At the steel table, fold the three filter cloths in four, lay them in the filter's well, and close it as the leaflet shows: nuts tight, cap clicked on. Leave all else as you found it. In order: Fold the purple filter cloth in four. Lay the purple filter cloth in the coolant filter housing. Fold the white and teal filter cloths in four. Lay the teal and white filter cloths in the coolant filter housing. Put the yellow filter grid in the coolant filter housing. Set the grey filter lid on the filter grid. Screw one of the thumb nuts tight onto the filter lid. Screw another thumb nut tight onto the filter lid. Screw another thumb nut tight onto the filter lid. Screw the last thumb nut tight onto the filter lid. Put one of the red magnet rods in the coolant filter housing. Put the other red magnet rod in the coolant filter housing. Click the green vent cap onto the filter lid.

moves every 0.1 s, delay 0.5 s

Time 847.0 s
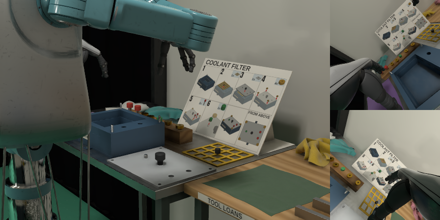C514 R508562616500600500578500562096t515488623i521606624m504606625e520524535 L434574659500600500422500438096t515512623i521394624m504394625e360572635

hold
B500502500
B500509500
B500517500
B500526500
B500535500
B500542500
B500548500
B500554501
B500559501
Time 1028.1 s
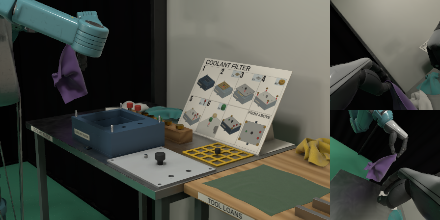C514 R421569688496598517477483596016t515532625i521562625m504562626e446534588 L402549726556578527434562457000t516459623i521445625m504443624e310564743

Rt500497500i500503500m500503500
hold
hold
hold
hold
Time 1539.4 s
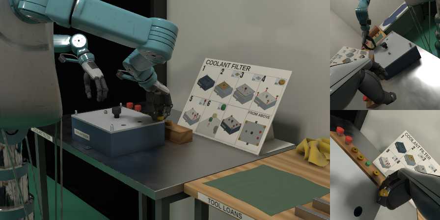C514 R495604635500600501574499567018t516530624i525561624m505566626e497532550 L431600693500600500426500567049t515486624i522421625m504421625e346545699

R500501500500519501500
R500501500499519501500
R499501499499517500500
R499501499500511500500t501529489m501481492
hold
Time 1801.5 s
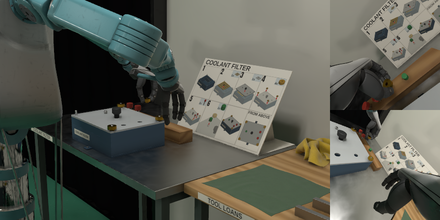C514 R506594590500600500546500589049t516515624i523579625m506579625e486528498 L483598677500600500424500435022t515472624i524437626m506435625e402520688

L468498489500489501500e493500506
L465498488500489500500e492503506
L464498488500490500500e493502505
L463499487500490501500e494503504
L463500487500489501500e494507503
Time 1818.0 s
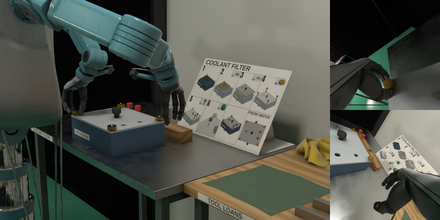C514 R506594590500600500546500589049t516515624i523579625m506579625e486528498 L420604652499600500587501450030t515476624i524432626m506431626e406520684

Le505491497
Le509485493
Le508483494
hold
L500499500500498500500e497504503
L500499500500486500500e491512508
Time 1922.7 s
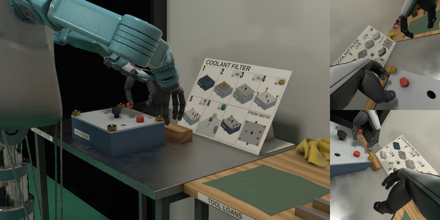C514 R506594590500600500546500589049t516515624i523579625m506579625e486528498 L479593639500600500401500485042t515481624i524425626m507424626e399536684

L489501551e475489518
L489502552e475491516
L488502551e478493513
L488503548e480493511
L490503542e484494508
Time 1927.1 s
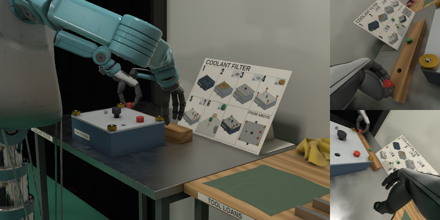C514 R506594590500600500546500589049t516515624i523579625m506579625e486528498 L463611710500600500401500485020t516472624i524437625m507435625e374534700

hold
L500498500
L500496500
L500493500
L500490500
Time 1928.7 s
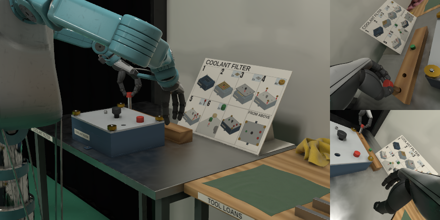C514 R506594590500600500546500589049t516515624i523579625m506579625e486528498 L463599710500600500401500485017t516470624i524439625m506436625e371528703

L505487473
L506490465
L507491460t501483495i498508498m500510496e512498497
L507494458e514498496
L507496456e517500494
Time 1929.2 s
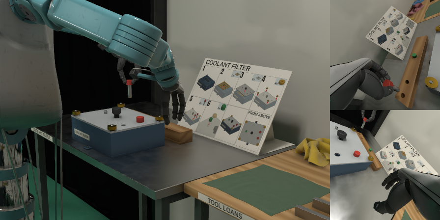C514 R506594590500600500546500589049t516515624i523579625m506579625e486527498 L464586706500600500401500485017t516469624i523439625m505436625e369522705

L507498456t501484495i499507497e519504492
L508499456t500485495m501509496e520505491
L508500455t500486496e523507488
L508500454e525506486
L508500454t501484495e526505484
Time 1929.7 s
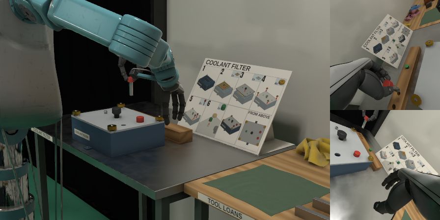C514 R506594590500600500546500589049t516515624i523579625m506579625e486528498 L467580687500600500401500485016t516470624i524439625m505436625e374521704

L507500455e525505483
L504500458e523505483
L500500461
L496500463
L493500463
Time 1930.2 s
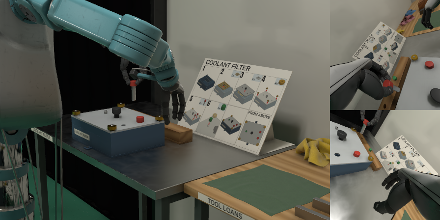C514 R506594590500600500546500589049t516515624i523579625m506579625e486528498 L472580663500600500401500485017t515470624i524440624m507436625e386523699

L490502464
L489503466
L490503472
L491503477e509503489
L493504484
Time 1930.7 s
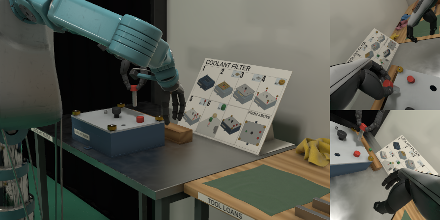C514 R506594590500600500546500589049t516515624i523579625m506579625e486528498 L473580641500600500401500485017t515470624i524440624m507436625e397526690

L495505488
L496507490
L497508492
L498508495t502483494i498507498
L499507496
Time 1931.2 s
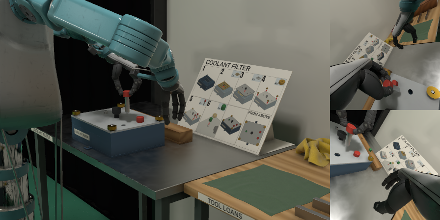C514 R506594590500600500546500589049t516515624i523579625m506579625e486528498 L468581625500600500401500485017t515470624i524440624m507436625e403530683

L499506498
L499505499
L500504500
L500503500
hold
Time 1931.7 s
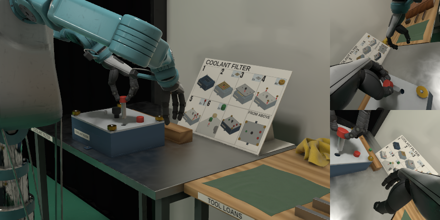C514 R506594590500600500546500589049t516515624i523579625m506579625e486528498 L466585620500600500401500485017t515470624i524440624m507436625e405533680

L500501500
hold
hold
hold
L500502500
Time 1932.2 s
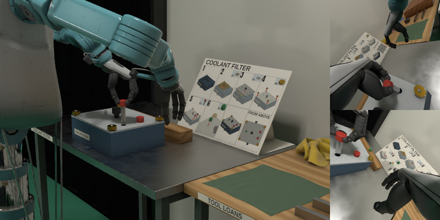C514 R506594590500600500546500589049t516515624i523579625m506579625e486528498 L466588619500600500401500485017t516470624i524439625m507436625e405534679

L500505500
L500506500
L500505500
L500504500
L500503500
L500503500
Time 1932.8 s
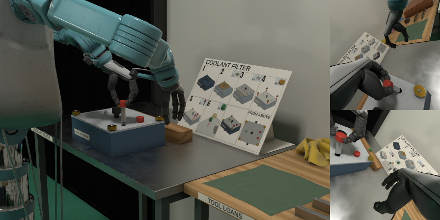C514 R506594590500600500546500589049t516515624i523579625m506579625e486528498 L466588619500600500401500485017t516470624i524439625m507436625e404535679

L500504500
L500504500
L500503499
hold
L500500500
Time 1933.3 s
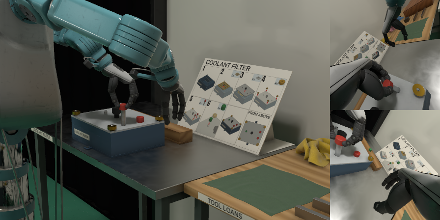C514 R506594590500600500546500589049t516515624i523579625m506579625e486528498 L466591619500600500401500485017t516470624i524439625m507436625e404536679

hold
hold
L500503500
L500506500
L500508500
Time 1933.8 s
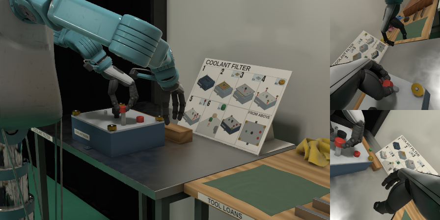C514 R506594590500600500546500589049t516515624i523579625m506579625e486528498 L466593619500600500401500485017t516470624i524439625m507436625e404537678

L500508500t502484495i498509497m499510496e500501499
L500509500e500501499
L500510500
L500510500
L500509500
L500509500
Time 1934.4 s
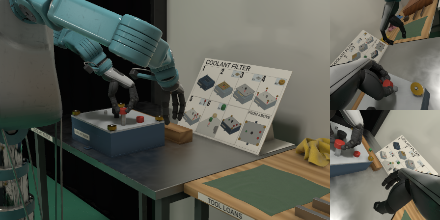C514 R506594590500600500546500589049t516515624i523579625m506579625e486528498 L466595619500600500401500485017t516470624i524439625m507436625e403538678

L500508500
L500507500
L500506500
L500505500
L500503500
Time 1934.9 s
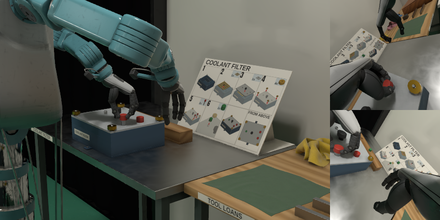C514 R506594590500600500546500589049t516515624i523579625m506579625e486528498 L466600619500600500401500485017t516470624i523439625m506436625e403540677

L500502500
L500502500t500484495
hold
hold
Lt500492498i499504499m500505498
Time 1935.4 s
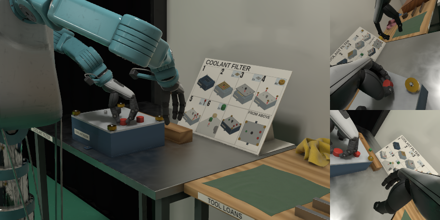C514 R506594590500600500546500589049t516515624i523579625m506579625e486528498 L466604619500600500401500485017t516470624i523439625m506436625e402542676

Lt501500500i500500501m500501500
Lt500501500i500499500m500499500
Lt500501500i500498500m500498500
Lt500502500i500498499m500498500
L500501500t500502500i500497500m500497500
Lt500505500i500493500m500495500
hold
Lt499503500
hold
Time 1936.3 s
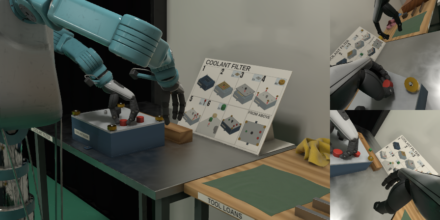C514 R506594590500600500546500589049t516515624i523579625m506579625e486528498 L466604619500600500401500485020t516472624i524438625m506435625e402543676

L500497500
L500491500
L500487501
L500487501
L500491500
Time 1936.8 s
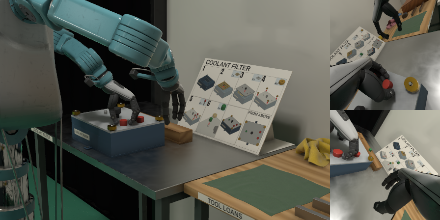C514 R506594590500600500546500589049t516515624i523579625m506579625e486528498 L466605619500600500401500485032t516477624i524430625m506429625e402543676

L500496500
hold
hold
Lt500496500i500504500m500505500
hold
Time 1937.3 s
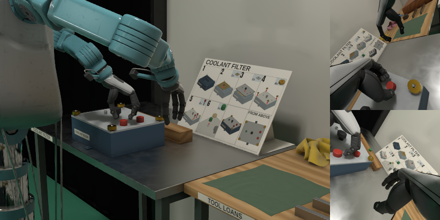C514 R506594590500600500546500589049t516515624i523579625m506579625e486527498 L466600619500600500401500485032t515477624i524430625m506429625e402541677

Li500504500m500505500
Lt500497501i500504500m500505500
Lt500497501i500504500m500505500
Lt500497500i500504500m500505500
Lt500495500i500505500m500505500
Lt500494500i500505500m500505500
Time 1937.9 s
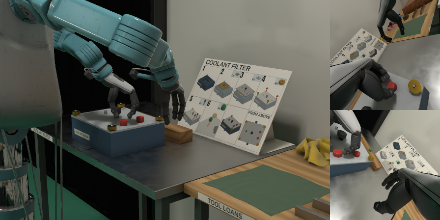C514 R506594590500600500546500589049t516515624i523579625m506579625e486528498 L466599619500600500401500485025t515474624i524433625m506433625e403540677

Li500505500m500504500
Lt500495500i500504500
Lt500496499i500502500m500502499
Lt500490497i499504499m500505498
L500501500t500498499i500501499m500501499e502497501
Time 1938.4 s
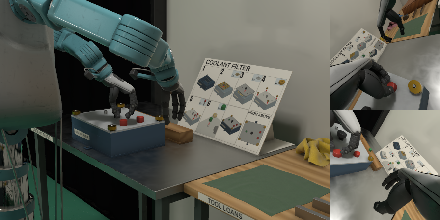C514 R506594590500600500546500589049t516515624i523579625m506579625e486528498 L466599619500600500401500485016t515470624i524438625m506440626e403540677

L500503500t500495498i500503499m500503499
L500504500t501493498i499504499m500503499
L500505500i499504499
L500505500m500502499
L500505500t499506502i501497501m500496501
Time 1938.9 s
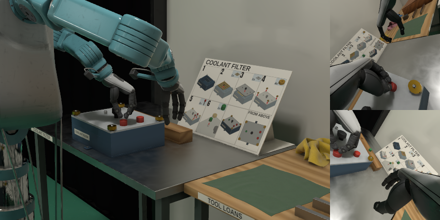C514 R506594590500600500546500589049t516515624i523579625m506579625e486528498 L466599619500600500401500485000t516460623i523445625m506446624e403540677

L499506500
L499507500i501495502
Lt500506502i501495502
Lt500507502i501494502m501499501
hold
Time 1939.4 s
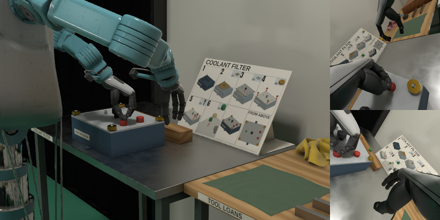C514 R506594590500600500546500589049t516515624i523579625m506579625e486528498 L466601619500600500401500486000t516456622i523448624m506448624e403541677

Lt500508503i501500500m501498502
Lt500509503i500502499
Lt500510503
L498508501m500497502
L498504501t500511503
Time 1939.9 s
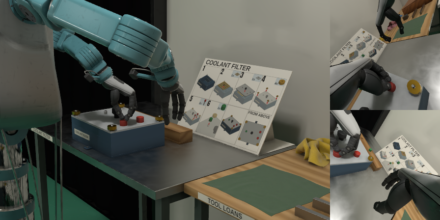C514 R506594590500600500546500589049t516515624i523579625m506579625e486528498 L467601619501600500401501486000t515458623i524443626m506445624e403541677

L498498501t500512503m500496502
L499492502t500517502i500495500m500490501
L500488502t500510499i500489500m500485500
L503488504t500510498i500484500m500485499
L507490508i500487500
L512492514
L516493519e500488507
L519494523e499487508
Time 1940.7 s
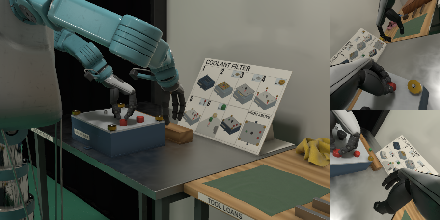C514 R506594590500600500546500589049t516515624i523579625m506579625e486528498 L466599619500600500401500485013t515470626i524443625m507441626e403540678

L520495526e498490508
L520497528e497493508
L519500530e496494507
L517501533e495494508
L516502535e495494508
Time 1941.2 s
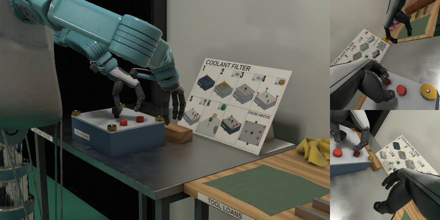C514 R506594590500600500546500589049t516515624i523579625m506579625e486528498 L471594625500600500401500485038t515480624i524427625m507426626e403536680

L515503537e495495508
L515503538e495495507
L514503535
L513504531
L512506526
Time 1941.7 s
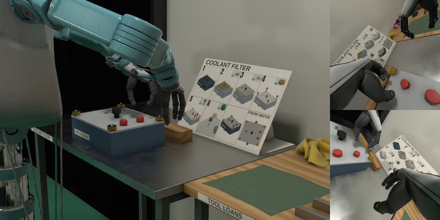C514 R507594590500600500546500589049t516515624i523579625m506579625e486527498 L480593639500600500401500485038t515480624i524427625m507426626e402531684

L511509522
L510513519
L509516517
L508517514
L506516511
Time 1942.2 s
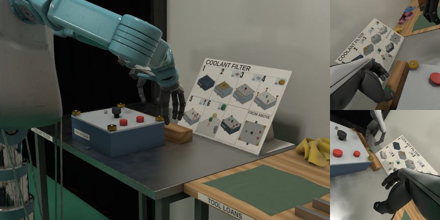C514 R506594590500600500546500589049t516515624i523579625m506579625e486528498 L488595659500600500401500486038t515480624i524427625m507426626e400529687

L504514506
L502511503
L501509502
L501507501
L501505501
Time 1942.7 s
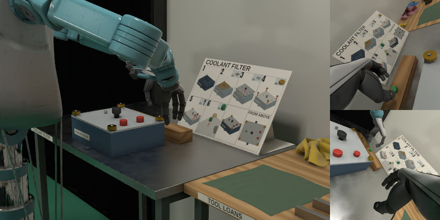C514 R506594590500600500546500589049t516515624i523579625m506579625e486528498 L493602669500600500401500486038t515480624i524427625m507426626e402532684

L500503500
hold
hold
hold
L500506500t500499500m500501500
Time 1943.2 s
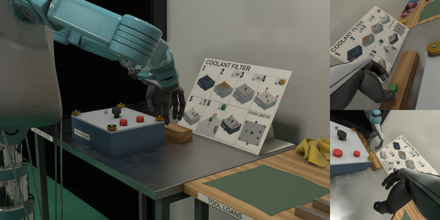C514 R506594590500600500546500589049t516515624i523579625m506579625e486528498 L495607672500600500401500485038t515480624i524427625m507426626e403535681

L499512500i500499500
L499514500t501495500i500501500m500503499
L500513500t500499500m500501500
L500510500t500497500m500502500e502502495
L500507499t500501500m500500501
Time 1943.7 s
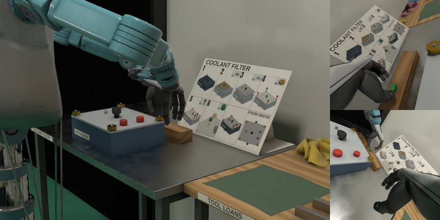C514 R506594590500600500546500589049t516515624i523579625m506579625e486528498 L495608672500600500401500485038t515480624i524427625m507426626e403536680

hold
L500501500m500499500
hold
Li500501500m500500499
hold
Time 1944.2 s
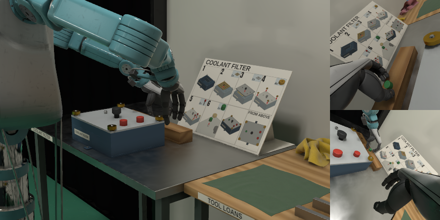C514 R506594590500600500546500589049t516515624i523579625m506579625e486528498 L494615672500600500401500486033t515477624i524428625m507429625e404538677

Lt500495500i500505500m500506500
Lt500490500i500510500m500512500
Lt500489500i500511500
Lt500497500i500501500m500501500
Lt501492498i499503499m499502498
Lt501485495i499505498m499506496
Lt501483494i499508498m499509496
Lt501484495i499507498m500510496
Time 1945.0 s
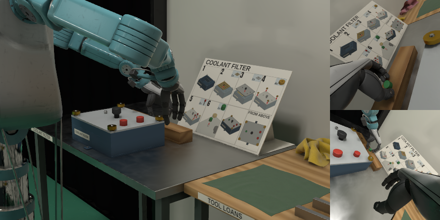C514 R506594590500600500546500589049t516515624i523579625m506579625e486528498 L495615672500600500401500485026t515474624i524433625m507433625e404539677

hold
Lt500492498i499503499m500508498
hold
Lt499491497
hold
